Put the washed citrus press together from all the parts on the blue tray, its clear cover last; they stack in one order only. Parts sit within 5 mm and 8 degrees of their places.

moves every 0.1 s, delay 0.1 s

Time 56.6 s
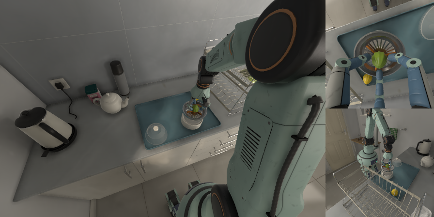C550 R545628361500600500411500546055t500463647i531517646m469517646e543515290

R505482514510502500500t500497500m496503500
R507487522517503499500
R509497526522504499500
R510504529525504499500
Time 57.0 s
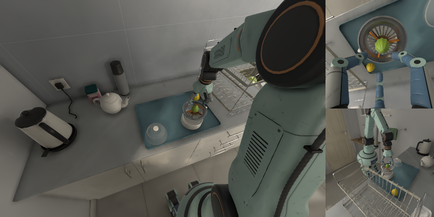C550 R547622369501598518413492549063t500460647i534519647m465520647e544513285

R512509533525505499500
R513514539521507500500
R515520545511509501500
R515523548499509502500
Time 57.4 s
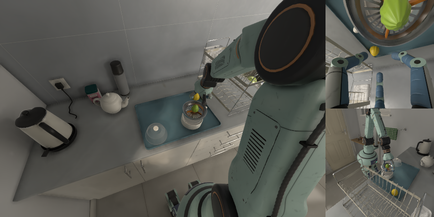C550 R553626385504588547417476551063t500460647i534520647m465520647e544513287

R514523545487508504500
R512522540479506505500
R510521535476505504500
R509519530477504503500
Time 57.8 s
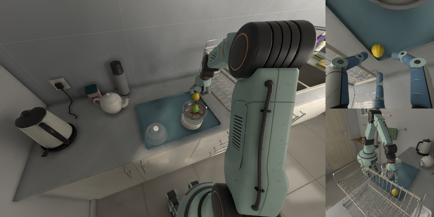C550 R559638404503598522425488565063t500460647i534520647m465520647e549533315

R508518526481503503500
R506517522486502502500
R505514516493501501500
R503509510
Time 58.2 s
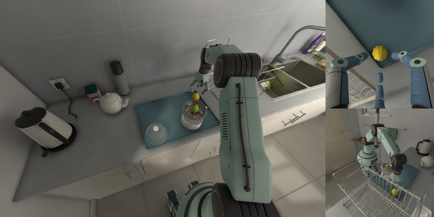C550 R562645412500600500428500569063t500460647i534520647m465520647e552552329

R501503505
hold
hold
R500500500
R500503500
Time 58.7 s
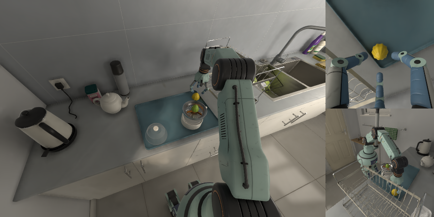C550 R562647414500600500428500569063t500460647i534520647m465520647e553557332

R500509500
R500516500
R500521501
R500522501
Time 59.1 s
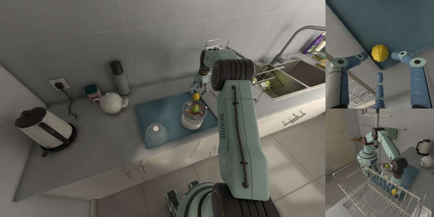C550 R562650414500600500428500569063t500460647i534520647m465520647e553558333

R500518500
R500513500
R500510500
R500507500
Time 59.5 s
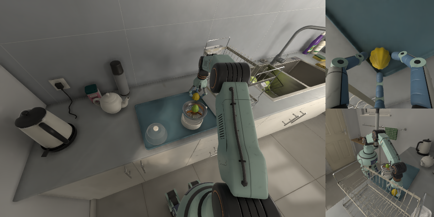C550 R562658414500600500428500569063t500460647i534520647m465520647e553562334

hold
hold
Rt500504500i497499500m503498500
Rt500512500i490494500m510494500
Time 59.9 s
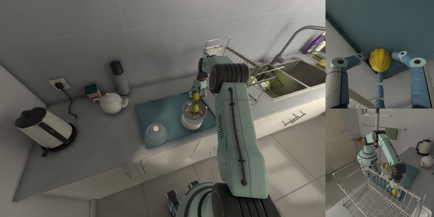C550 R562660414500600500428500569063t500460647i534520647m465520647e553563335

Rt500503500i498499500m502499500
Rt500505499i494496499m506497499
Rt500507498i490494497m510494497
Rt500511496i486492495m514492495
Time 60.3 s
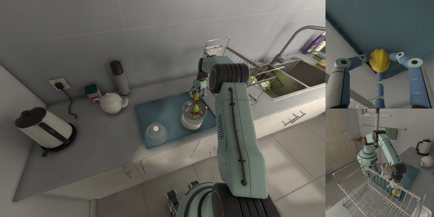C550 R562660414500600500428500569049t500468646i528516646m471517646e553563335

Rt500510497
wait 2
R500489499
R499477497
R497466490
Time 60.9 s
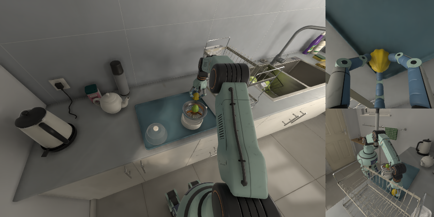C550 R562657414500600500428500569046t500469646i527515646m473516646e553560333

R494459481500499500500
R491454473500498500500
R490455467499497500500
R489458463499497501500
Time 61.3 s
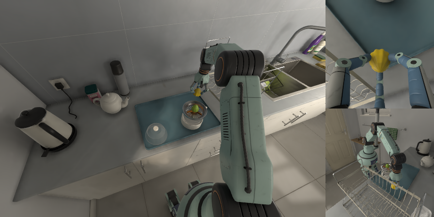C550 R560642407500600501427500568046t500469646i527515646m473516646e551546326

R488460461499497501500
R487463459499497500500
R486467457499497500500
R485472453499497500500
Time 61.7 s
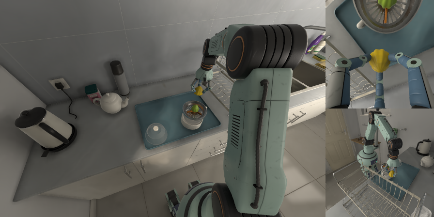C550 R554622388500600501424499565046t500469646i527515646m473516646e547524305

R485480451499497500500
R486492453
R487502459499498501500
R491508471
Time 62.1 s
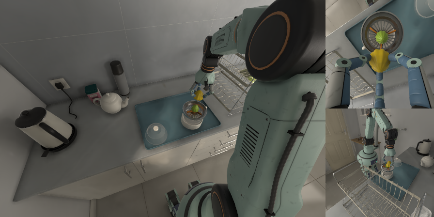C550 R548615368499600501422499562046t500469646i527515646m473516646e544514288

R494510483
R497506493
R500502498
hold
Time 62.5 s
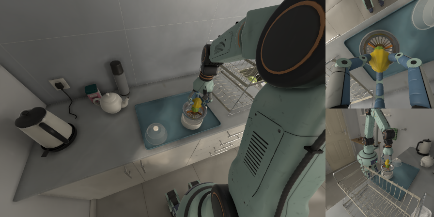C550 R545618361499600500421499561046t500469646i527515646m473516646e543512285

hold
R500504500499500500500
R500507501
R500508501499500500500
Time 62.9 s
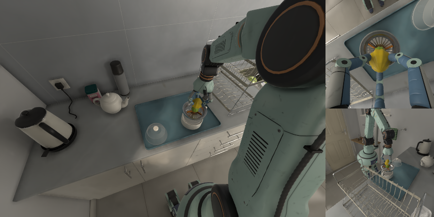C550 R545620361499600499421500561046t500469646i527515646m473516646e544513286

R500508500
R500510500
R500512500
R500513500
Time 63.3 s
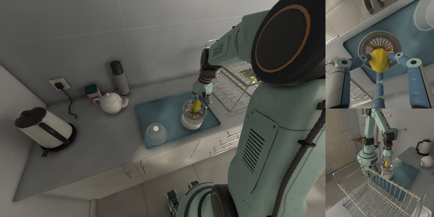C550 R545624361499600498421500561046t500469646i527515646m473516646e544514289

R500513500
R500511500
R500509500
hold
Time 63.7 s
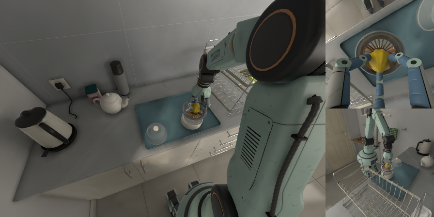C550 R545629361499600498421500561046t500469646i527515646m473516646e544515291

hold
R500500500
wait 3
Rt500508498i490495497m510494497
Rt500503499i496498499m504498499
Rt500499500i501500500m499500500
Rt500497500i502501500m498501500
Rt500495500i504502500m496502500
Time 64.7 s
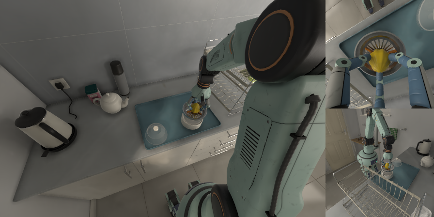C550 R545629361499600499421500561048t500468646i528516646m472516646e544515291

Rt500492500i506504500m494504500
Rt500494500
hold
hold
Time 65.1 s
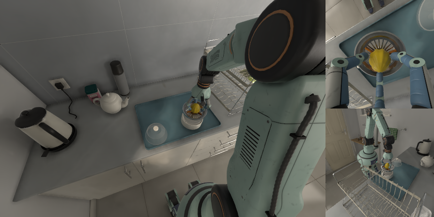C550 R545629361499600498421500561063t500460646i534519646m466520646e544515291

R500494500
R499485500t500503500i497499500m502499500
R491481495505500501500t500511500i490495500m510494500
R480482489511499501500
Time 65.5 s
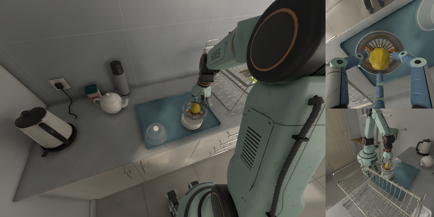C550 R545626361499600499421500561063t500461646i534520646m465520646e543515289

R472489484518499502500t500503499i496497499m504498499
R468498483522499504500t500501500i499499500m501499500
R464504481523501507500t500502500i498498500m502499500
R461508479521502508500t500507499i493496498m507496498
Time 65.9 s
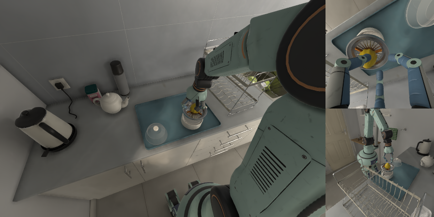C550 R534621357495597523420482558046t500468646i526515646m473516646e542508272

R457511477513502509500t500501501i499500501m501500501
R454513477502502510500t500501500i498499500m502499500
R454514480490503509500t500498501i502501501m498501501
R457514484481502506500
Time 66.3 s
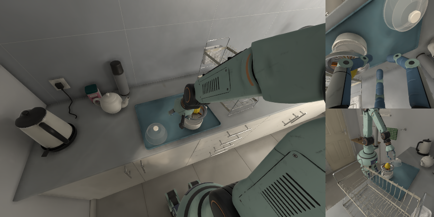C550 R515626348485590542426462555039t500472646i524514646m476514646e542506264

R463513487476500504500
R467512488474499502500
R471511490477498501500
R476510491481497500500
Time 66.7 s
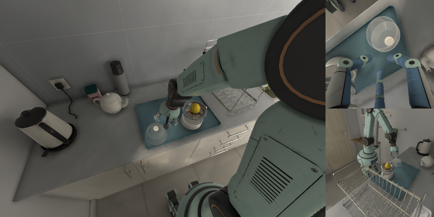C550 R497632339480598508429480567041t500471647i524514646m475514646e535511278

R481509493488498500500
R486507494495499500500
R492504496
hold
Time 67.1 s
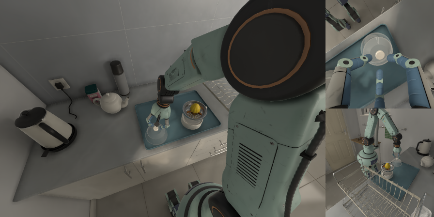C550 R490636336480598494427490568041t500471647i524514646m475514646e531514284

hold
hold
hold
R499507500
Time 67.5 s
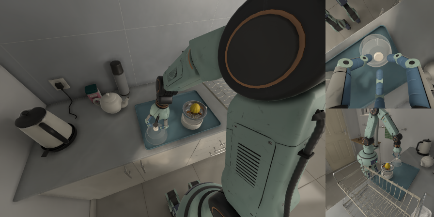C550 R489636336480598494427490568041t500471647i524514646m475514646e531514284

R499514500
R498517500
R499515500
R499512500
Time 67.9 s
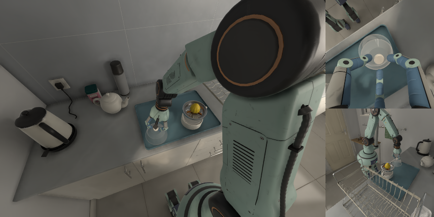C550 R489641336480598493427490568041t500471647i524514646m475514646e529515287

R500509500
R500505500
hold
hold
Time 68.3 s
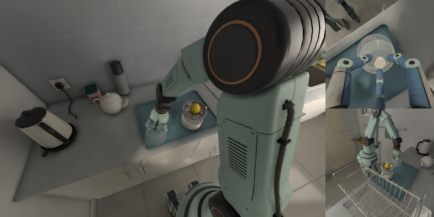C550 R489645336480598494427490568041t500471647i524514646m475514646e528517290

Rt500512500i490495501m509495501
hold
Rt500513500i489494500m510494500
Rt500501499i498498498m502499499
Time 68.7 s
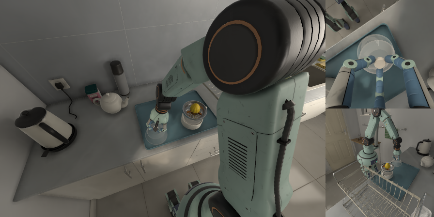C550 R489645336480598494427490568025t500481648i518512648m482510647e528517290

Rt500506496i491493494m507496495
Rt500510494i486490491m512493492
Rt500512495i485490492m513493493
Rt500511495
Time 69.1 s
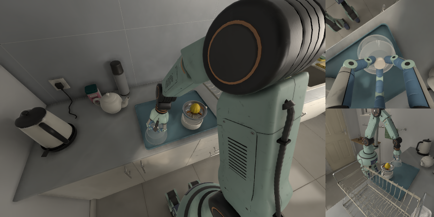C550 R489645336480598494427490568023t500481646i517511646m483509646e528517290

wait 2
R500490500i486490492
R502479501
R509469504500502500500
R517462507500504500500t500512495i485489492
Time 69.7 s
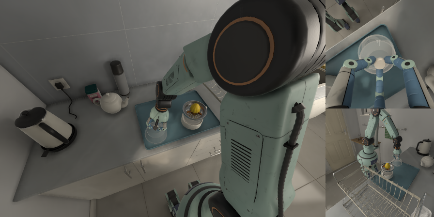C550 R490639336480598494427490568023t500481646i517511646m483509646e531514285

R524457511500507500500t500513494i484488491m515492493
R529458512499510500500t500515493i482487489m517491491
R532460514499511500500t500516492i481486488
R533462515499512500500
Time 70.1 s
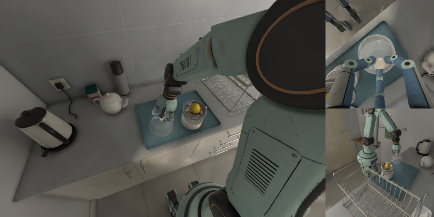C550 R499623340479598495435489575022t500481646i517510646m484509646e537510277

R535464516500513500500
R538467516500513499500
R539470517499513499500
R541473519499513500500
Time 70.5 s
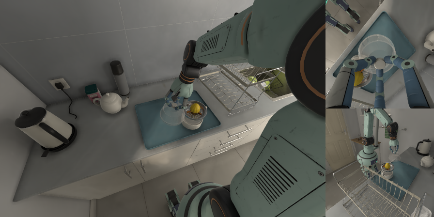C550 R517605348478598499452490587022t500481646i517510646m484510646e542507269

R543478520500512500500
R544485520500510499500
R541496519500508499500
R535505516500506499500
